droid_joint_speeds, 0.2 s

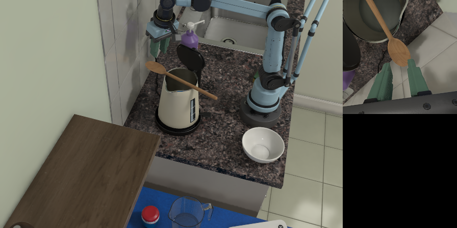R joints -36 8 77 -4 83 52, 337 221 1212, 14 1 -99, 28 96 4, 29. Camera -271 1079 2065, 36 -56 -75, -82 -57 4

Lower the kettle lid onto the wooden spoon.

[0.52, 0.07, -0.19, 0.57, 0.03, -0.10, 0.59]
